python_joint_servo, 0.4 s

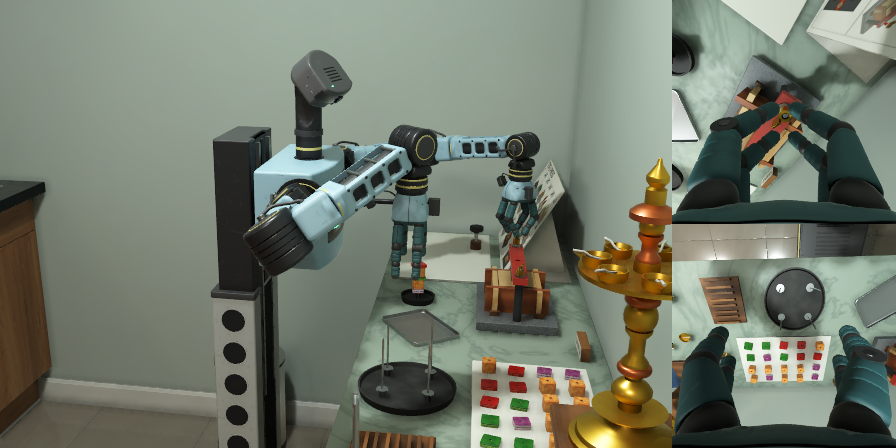R joints 134 84 -99 126 -65 115 137, 319 -328 294, 0 0 -100, 0 100 0, 112, tips 19 -66 131, 19 66 131, -19 66 131, -19 -66 131. L joints 94 47 -84 81 -89 99 67, 542 274 186, 0 0 -100, 84 55 0, 9, tips 19 12 131, 19 -12 131, -19 -12 131, -19 12 131. Torso joints 653. Base. Camera 441 -1689 776, -18 94 -29, 98 19 0
right.servo_j([2.336, 1.475, -1.727, 2.193, -1.131, 2.007, 2.383])
right.gripper.move(0.112)
right.move_thumb(0.019, -0.066, 0.131)
right.move_index(0.019, 0.066, 0.131)
right.move_middle(-0.019, 0.066, 0.131)
right.move_ring(-0.019, -0.066, 0.131)
left.servo_j([1.636, 0.825, -1.462, 1.413, -1.550, 1.733, 1.174])
left.gripper.move(0.009)
left.move_thumb(0.019, 0.012, 0.131)
left.move_index(0.019, -0.012, 0.131)
left.move_middle(-0.019, -0.012, 0.131)
left.move_ring(-0.019, 0.012, 0.131)
torso.move(0.653)
base.move(0.000, 0.000, 0.000)

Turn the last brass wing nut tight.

left.servo_j([1.605, 0.830, -1.462, 1.423, -1.566, 1.707, 1.556])
base.move(0.000, 0.000, 0.001)
